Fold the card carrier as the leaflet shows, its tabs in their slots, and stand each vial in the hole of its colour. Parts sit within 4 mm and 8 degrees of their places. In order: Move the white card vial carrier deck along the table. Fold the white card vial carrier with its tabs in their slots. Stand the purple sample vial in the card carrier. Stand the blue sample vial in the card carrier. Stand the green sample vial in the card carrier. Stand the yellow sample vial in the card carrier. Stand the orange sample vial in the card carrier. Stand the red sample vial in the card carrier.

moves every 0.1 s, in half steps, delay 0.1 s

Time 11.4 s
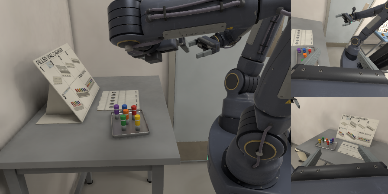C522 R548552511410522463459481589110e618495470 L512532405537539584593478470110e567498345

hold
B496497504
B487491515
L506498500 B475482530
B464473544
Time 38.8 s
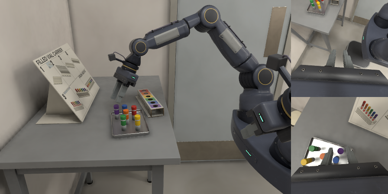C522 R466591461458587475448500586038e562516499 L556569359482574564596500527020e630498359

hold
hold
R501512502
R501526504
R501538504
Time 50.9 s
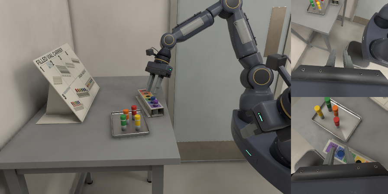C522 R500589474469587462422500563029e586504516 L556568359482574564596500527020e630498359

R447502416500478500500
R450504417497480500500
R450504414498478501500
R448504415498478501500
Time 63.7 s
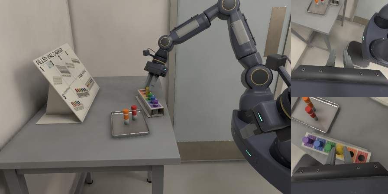C522 R499597501461587469438500579021e589505521 L555569359482574564596500527020e630498359

R500516500
R501508502500502500514
R501502502500502500507
R503500500
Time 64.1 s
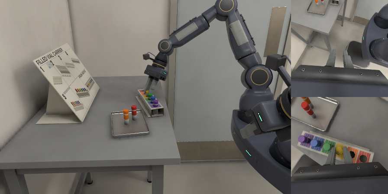C522 R499600501461587470439500579021e588506521 L556569359482574564596500527020e630498359

hold
hold
hold
hold
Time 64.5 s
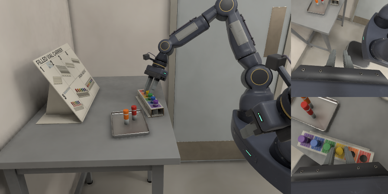C522 R499600501461587470439500579028e588506521 L556569359482574564596500527020e630498359

hold
R499458493500498500500
R494424481500494500500e523488493
R480430452501486502500
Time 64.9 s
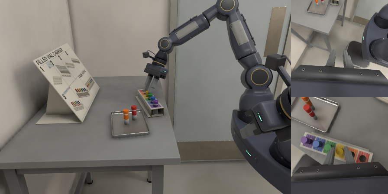C522 R498590498462587469437500577028e590504520 L556569359482574564596500527020e630498359

R469470424500480500510
R461494405500474500500
R461502405500474500500
R462504403498474501500
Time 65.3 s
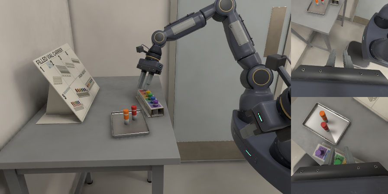C522 R491589482468587464425500567033e581507517 L555569359482574564596500527020e630498359

R462506403498474501500
R462506406498474501500
R461506405500474500500
R462506406500474500500
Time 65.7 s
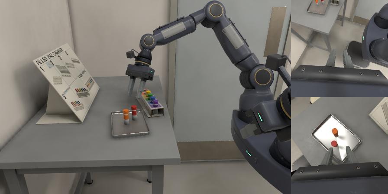C522 R482590462475587458414501551038e568514509 L555569359482574564596500527020e630498359

R466504411500476503500e441542461
R479502444500484503500
R493500480498494501500
hold
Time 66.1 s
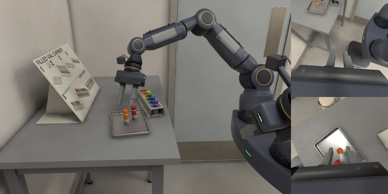C522 R477591449480587455408500540038e559520504 L555569359482574564596500527020e630498359

hold
hold
hold
R501510502
R501524502
